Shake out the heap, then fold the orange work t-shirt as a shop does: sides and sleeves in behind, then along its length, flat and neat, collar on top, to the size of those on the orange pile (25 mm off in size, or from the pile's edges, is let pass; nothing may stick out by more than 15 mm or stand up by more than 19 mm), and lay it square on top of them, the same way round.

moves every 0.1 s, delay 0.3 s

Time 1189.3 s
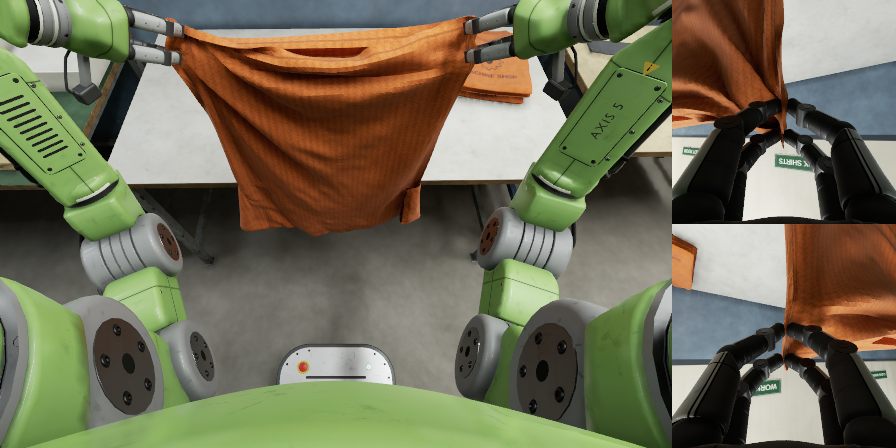C564 R553571362462562569413500451000t518495648i518510648m482507648r482492648e566603290 L437571360536562570411500546000t519508648i518492649m482490648r482506648e429602286 E500563

hold
hold
hold
hold
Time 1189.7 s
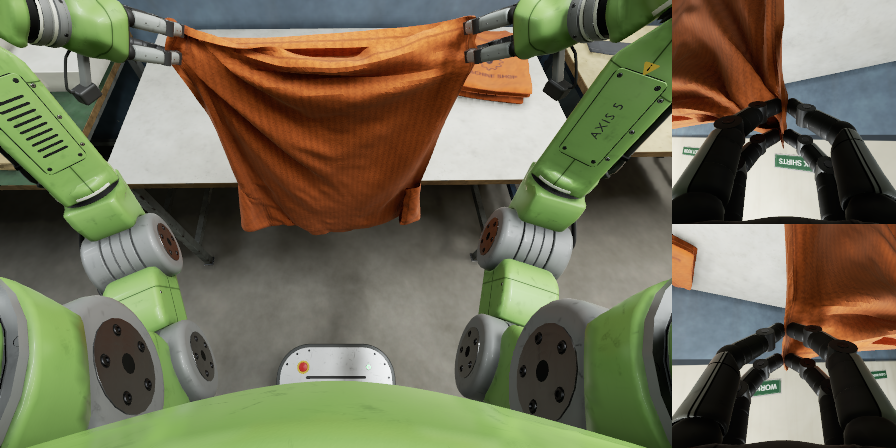C564 R553571362462562569413500451000t518495648i518510648m482507648r482492648e566603290 L437571360536562570411500546000t519508648i518492649m482490648r482506648e429602286 E500563

hold
hold
hold
hold
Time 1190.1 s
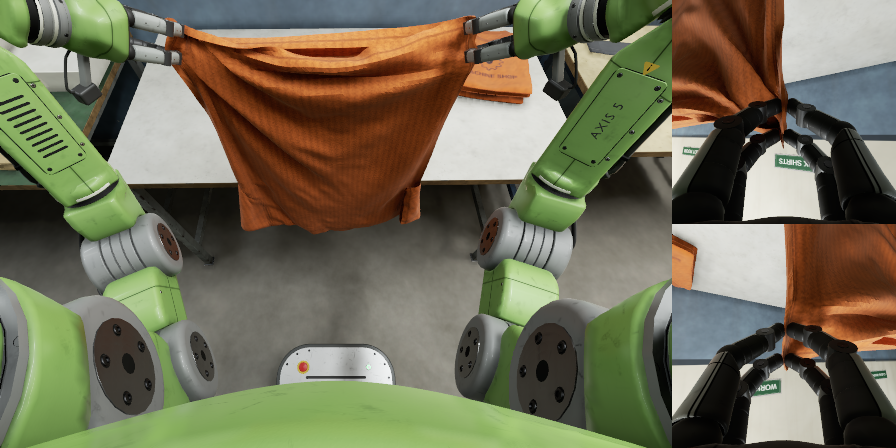C564 R553571362462562569413500451000t518495648i518510648m482507648r482492648e566603290 L437571360536562570411500546000t519508648i518492649m482490648r482506648e429602286 E500563

hold
hold
hold
hold
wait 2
